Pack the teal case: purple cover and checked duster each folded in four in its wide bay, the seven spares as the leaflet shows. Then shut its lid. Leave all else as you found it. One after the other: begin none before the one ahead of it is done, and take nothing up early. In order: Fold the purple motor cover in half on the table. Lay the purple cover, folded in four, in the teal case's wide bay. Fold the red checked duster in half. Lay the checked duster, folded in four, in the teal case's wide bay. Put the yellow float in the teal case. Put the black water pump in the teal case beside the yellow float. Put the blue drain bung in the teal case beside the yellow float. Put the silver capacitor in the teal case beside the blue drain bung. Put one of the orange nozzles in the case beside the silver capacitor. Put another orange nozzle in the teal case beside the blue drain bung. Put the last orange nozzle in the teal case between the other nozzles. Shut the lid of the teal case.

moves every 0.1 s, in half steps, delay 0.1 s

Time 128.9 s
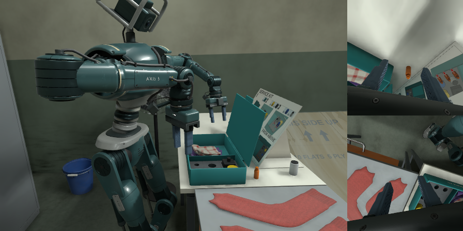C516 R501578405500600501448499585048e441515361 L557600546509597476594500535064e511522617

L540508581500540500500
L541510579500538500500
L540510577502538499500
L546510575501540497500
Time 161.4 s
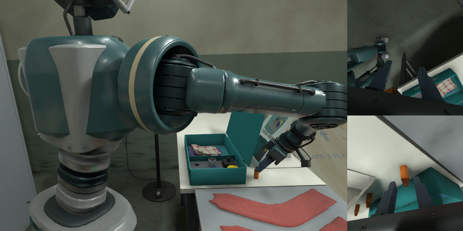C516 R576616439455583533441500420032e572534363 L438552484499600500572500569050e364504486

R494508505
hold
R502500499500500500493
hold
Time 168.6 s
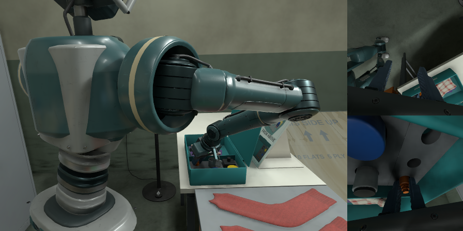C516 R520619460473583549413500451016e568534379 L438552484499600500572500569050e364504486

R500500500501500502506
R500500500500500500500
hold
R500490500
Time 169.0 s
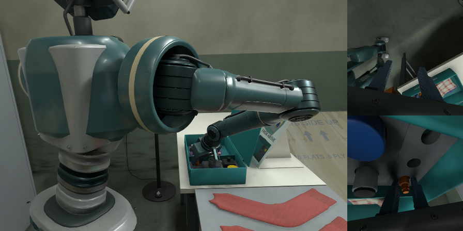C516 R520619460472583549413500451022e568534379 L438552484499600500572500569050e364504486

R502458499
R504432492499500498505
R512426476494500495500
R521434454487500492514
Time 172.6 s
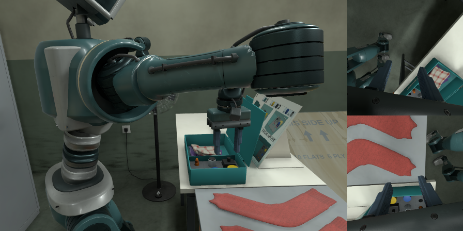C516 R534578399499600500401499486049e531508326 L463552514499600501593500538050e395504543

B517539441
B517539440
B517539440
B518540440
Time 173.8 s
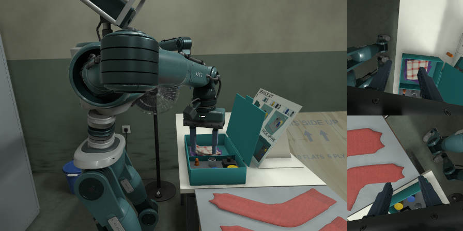C516 R517578401500600501407499536049e478508339 L511552536500600501599500488050e466504595

B512527459
B511525463
B509522467
B507519471
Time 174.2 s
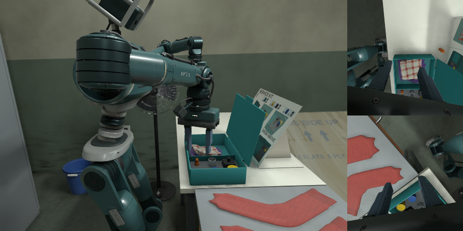C516 R513578403500600501412499548049e467508346 L524552537500600501597500476050e487504601

B506516475
B506514479
B505511484
B503508489
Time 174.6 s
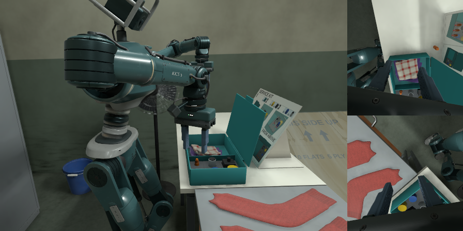C516 R511578404500600501416499554049e461508351 L532552537500600501595500468050e500504604

B501504494
hold
hold
hold
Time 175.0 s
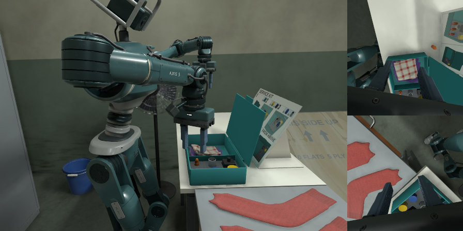C516 R510578405500600501417499556049e459508352 L534552537500600501594500466050e504504605

hold
L522536496491492504497
L543574492481484506500
L553592490477480506497
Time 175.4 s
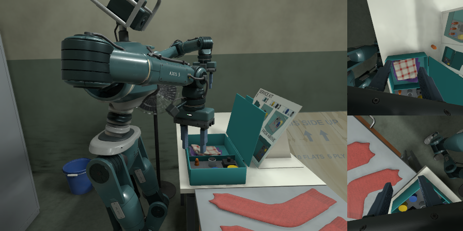C516 R510578405500600501417499556049e459508352 L536555537499600498595500468047e504505605

L553590490476478504495
L555588488476478504500
L555588488476480502500e511522496
L557588488476480500500e517522491
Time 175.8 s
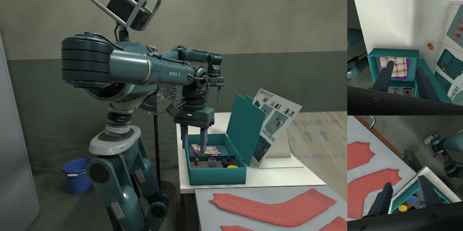C516 R510578405500600501417499556049e459508352 L547574535496598481599501483042e505512605

L557588490476480500500e520526488
L557588490476478500500e524534485
L557588490473478499500e523534484
L557586490475478498500
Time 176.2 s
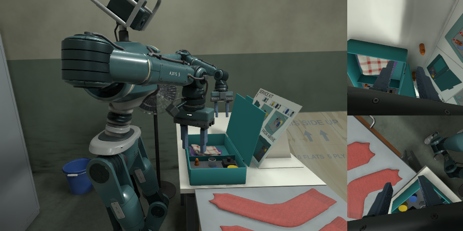C516 R510578405500600501417499556049e459508352 L559593533498593464600501498042e510518603

L555580490477480496500
L535550494485488497500
L514518497
hold
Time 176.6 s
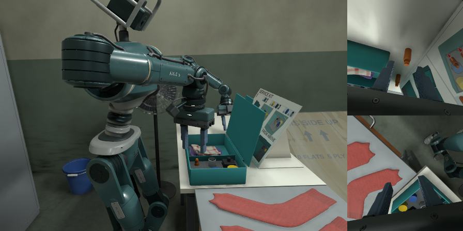C516 R510578405500600501417499556049e459508352 L569609531505587451599500510042e514525599

hold
hold
hold
L502520487500500500495
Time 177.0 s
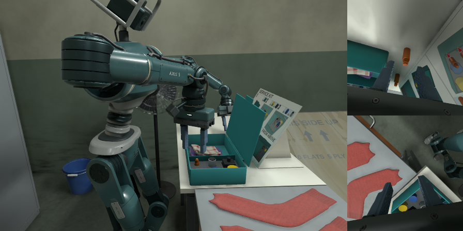C516 R510578405500600501417499556049e459508352 L569609531505587450599500510042e514525599

L504540475
L505550471500500500494
L505544473
L503526481
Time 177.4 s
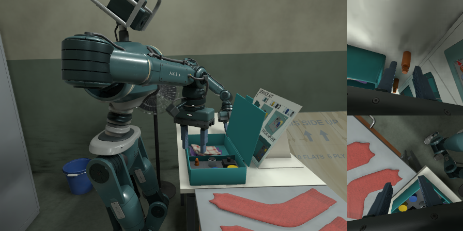C516 R510578405500600501417499556049e459508352 L570617526505587450599500510032e518529595

hold
L500500500
L500500502500500500493
hold
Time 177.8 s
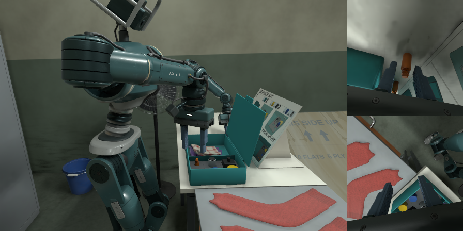C516 R510578405500600501417499556049e459508352 L570619525505587450599500510028e519531593

L500500500500500500493
hold
L500500500500500500493
hold
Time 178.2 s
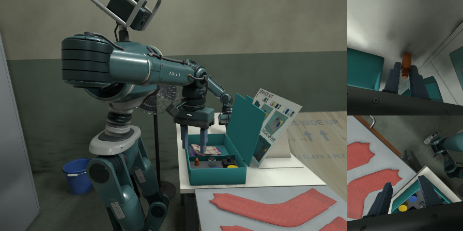C516 R510578405500600501417499556049e459508352 L570619525505587450599500510017e519531593

L500496502
L500482510
L500464520500500500493e485476519
L496456525500500500504e482476522
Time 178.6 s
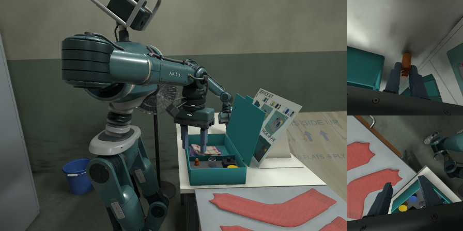C516 R510578405500600501417499556049e459508352 L570616526505587450599500510017e519530594

L496456525e480478522
L496456525e478480522
L496460523e479482520
L499474514
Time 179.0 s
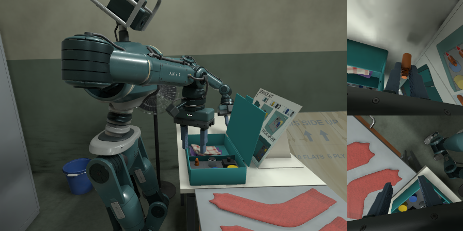C516 R510578405500600501417499556049e459508352 L569607532506587450599500510017e514525599

hold
hold
hold
L461480489
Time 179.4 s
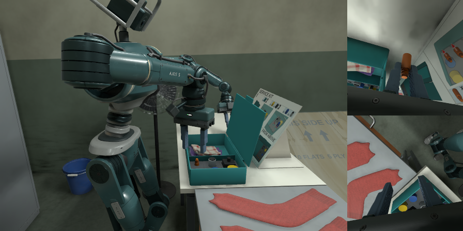C516 R510578405500600501417499556049e459508352 L569605533505587450599500510017e513524600

L423458478500502500500
L408450464
L412456451500504502500
L423468433498504502500
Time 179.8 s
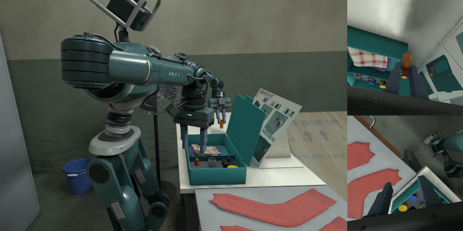C516 R510578405500600501417499556049e459508352 L554596527505587450600499510017e506521605

L432476417498504500500
L440486405500504500500e548488465
L447492402500504502500e564488452
L455496398e572494438
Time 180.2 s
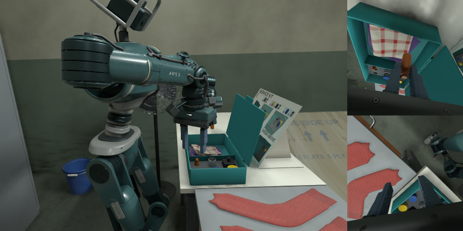C516 R510578405500600501417499556049e459508352 L541592509504587450600499507017e510519603

L457500398498502500500e572502428
L459500398498504500500e571504420
L459500398e569510410
Re500498500 L460504395500502500500e563514401
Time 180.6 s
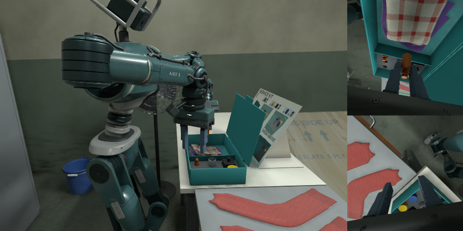C516 R510578405500600501417499556049e459508352 L532592487502587450600500504017e525519588

L461506397500502500500e554520395
L461510399500504500500e544526396
L461514397e535530392
L463520397498502500500e525532390
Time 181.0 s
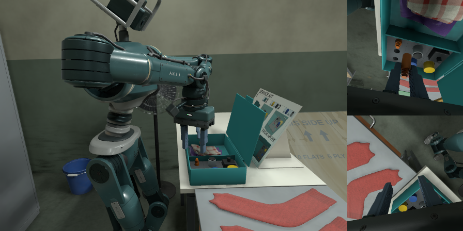C516 R510578405500600501417499556049e459508352 L524594465501587450600500502017e537523565

L467522406498502500500e514530398
L477512443
L492504481
hold
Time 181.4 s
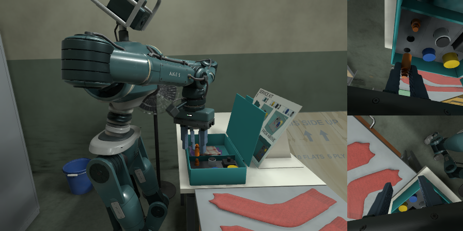C516 R510578405500600501417499556049e459508352 L517597449501586450600500501017e541529545

hold
hold
hold
L501508471
